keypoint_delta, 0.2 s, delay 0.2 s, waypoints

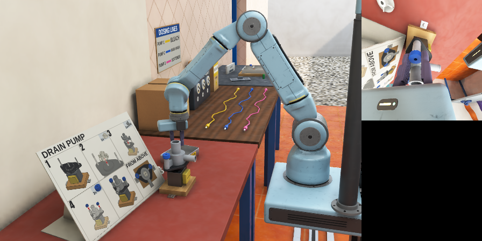R -26 491 1279, 0 100 0, 99 0 17, 23. Base. Camera 643, -2 30 95, 100 5 0

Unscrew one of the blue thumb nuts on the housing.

R502497500488500500508500503 B500501500
